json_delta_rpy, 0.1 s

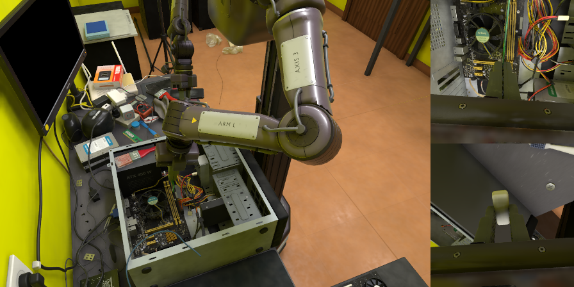R 220 -111 168, 17 53 -83, -67 -55 -49, 18. L 350 203 190, 21 -7 -98, -97 9 -22, 0. Base. Camera 425 773 901, -24 -65 -72, -94 35 0

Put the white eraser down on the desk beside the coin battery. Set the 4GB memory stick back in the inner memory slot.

{"right": {"position": {"x": -4.0, "y": 3.9, "z": -8.9}, "rotation": {"roll": -0.3, "pitch": 3.7, "yaw": -7.9}, "grip": 0.08}, "left": {"position": {"x": 2.7, "y": 1.0, "z": -21.1}, "rotation": {"roll": -0.2, "pitch": -0.9, "yaw": 0.6}}}
